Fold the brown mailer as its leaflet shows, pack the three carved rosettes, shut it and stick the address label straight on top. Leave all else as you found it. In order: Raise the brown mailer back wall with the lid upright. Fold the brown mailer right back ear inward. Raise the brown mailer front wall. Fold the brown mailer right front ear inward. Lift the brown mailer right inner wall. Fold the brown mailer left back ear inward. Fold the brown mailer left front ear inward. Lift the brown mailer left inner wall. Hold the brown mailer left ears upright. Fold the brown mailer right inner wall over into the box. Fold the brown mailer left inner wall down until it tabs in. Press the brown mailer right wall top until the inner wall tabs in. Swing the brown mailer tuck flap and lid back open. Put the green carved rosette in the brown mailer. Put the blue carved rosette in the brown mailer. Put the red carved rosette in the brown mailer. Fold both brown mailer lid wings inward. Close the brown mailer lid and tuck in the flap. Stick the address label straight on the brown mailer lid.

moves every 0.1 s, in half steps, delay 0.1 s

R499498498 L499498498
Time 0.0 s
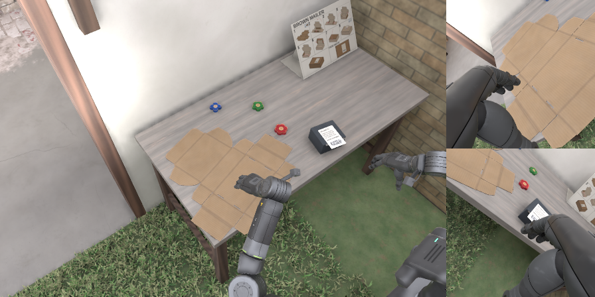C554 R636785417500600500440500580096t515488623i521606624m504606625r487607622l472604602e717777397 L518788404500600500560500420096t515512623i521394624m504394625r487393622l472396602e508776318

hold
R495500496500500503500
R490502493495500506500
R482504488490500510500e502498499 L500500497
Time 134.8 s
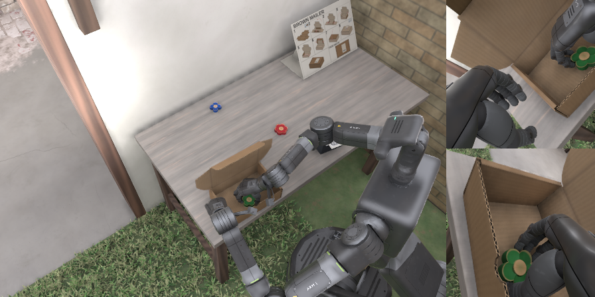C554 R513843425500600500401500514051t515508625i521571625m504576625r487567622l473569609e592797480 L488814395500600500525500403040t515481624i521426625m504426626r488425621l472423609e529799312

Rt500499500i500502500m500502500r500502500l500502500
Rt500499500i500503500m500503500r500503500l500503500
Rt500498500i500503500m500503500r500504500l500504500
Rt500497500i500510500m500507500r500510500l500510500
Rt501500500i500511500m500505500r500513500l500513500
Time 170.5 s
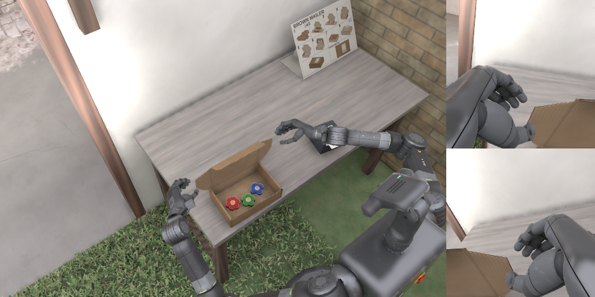C554 R548793471419556483468481593032t515524624i521570625m504570625r487571622l472573609e671791454 L460793415550556567571519432032t515477624i521430625m504430625r488429621l472427609e492809309

hold
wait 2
R478514493t500501500i500499500m500499500r500498500l500498500 L511510512t500498500r500502500l500502500
R455530488t500505499i500497499m500498499 L520520525t500494499i500502500m500501500
R438542485500502500500t500501500i500499500m500499500 L527530535t500498500i500501500m500502500
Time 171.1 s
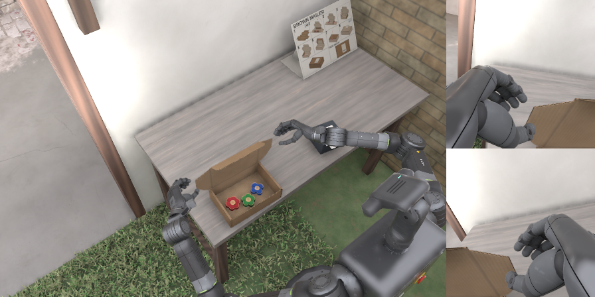C554 R543796469419556483468481593029t515525624i521569625m504569625r488570622l472571609e667794454 L462795417550556566570519432030t515475624i521430625m504430625r488431621l472429609e493810310

R445538488t500505500i500497500m500498500r500495500l500495500 L526526533t500497500i500501500m500501500
R466524490t500499501i500500501r500498500l500498500 L528526532t501493498i500504499m500502499
R487508495t500503501i500496500m500495500r500495500l500495500 L526524530t500501500i500501500m500501500
Rt500503500i500495500m500495500r500495500l500494500 L517516520
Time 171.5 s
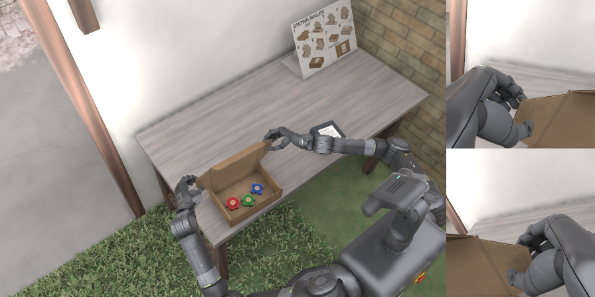C554 R535802468419556484469481593025t515527624i521567626m504567625r488566622l472568609e659799453 L466801424550556567571519432022t516470623i521433625m504432625r488431621l472429609e495813313

Rt500505500i500494500m500495500r500495500
Rt500505500i500495500m500495500r500495500l500494500 L502500499
Ri500494500m500495500r500495500l500494500 Lt500498500i500502500m500502500r500502500l500503500
Rt500504500i500494500m500495500r500495500l500494500 L502498499t500496500i500504500m500505500r500504500l500505500
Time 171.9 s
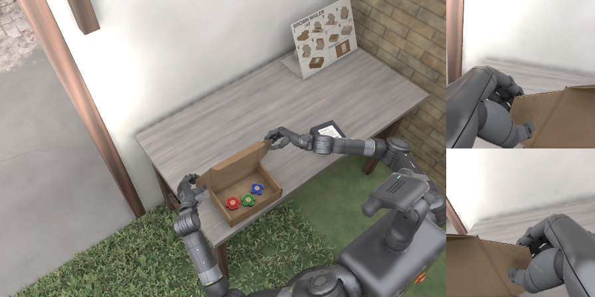C554 R535801468419556484469481593012t515533625i521560626m504560625r487559622l472560610e659799453 L467802425550556567570519432026t515474624i521432625m504433625r488432621l472430609e495814314

Rt500505500i500494500m500495500r500495500l500494500 Ll500505500
Rt500505500i500494500m500495500r500495500l500495500 Lt500496500i500504500m500505500r500504500l500505500
Rt500505500i500494500m500495500r500495500 Lt500497500i500504500m500505500r500504500l500505500
R502500499t500505500m500495500 Lt500497500i500504500m500505500r500504500l500505500
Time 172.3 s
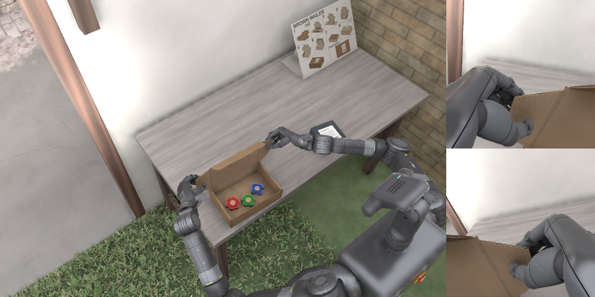C554 R535801468418556484469481593001t515537625i521553626m504554626r487554622l472553610e659799453 L467802425550556567571519432015t515469624i521438625m504439625r488437621l472437609e495814314

Rt500505498i500497498m500499499r500498499l501497500 Lt500497500i500504500m500505500r500504500l500505500
Rt501512495i499494497m500499498r500498499 Lt500496500i500504500m500505500r500504500l501505500
Rt501516493i499493496m501498498r500498499 Lt500496500i500504500m500505500r500504500l501505500
Lt500496500i500504500m500505500r500504500l500505500
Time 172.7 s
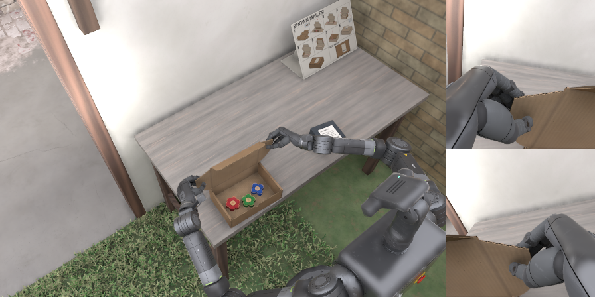C554 R535802468419556484469481593000t516539624i521552625m504553625r487553622l473550610e659799453 L467802425550556567571519432006t515465624i521443625m504445626r488442621l473443609e495814314

Rt501514495i499492497r501497499l500499500 Lt500496500i500505500m500505500r500504500l500504500
Lt500496500i500505500m500501499r500504500
Lt500499500i500502500m500502499r500505500l500502500
Lt500494498i500502499m500503499r500507500l500504500
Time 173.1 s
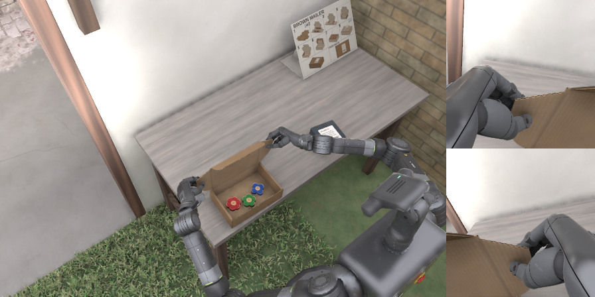C554 R535802468419556484469481593000t516539624i520553625m505553625r487552622l473549610e659799453 L467801425550556567570519432001t515463625i521447626m504447626r488446622l472447609e495814314

Lt501489496i500504498m500505498r500501500
Lt501485494i500505497r500502499
R500498497500504500500 L503498498500498500500m501504498r500502499
R503500490501516502500e489514495 L507500493503484500500t501486495i499506498m501505498r500502499l500501500
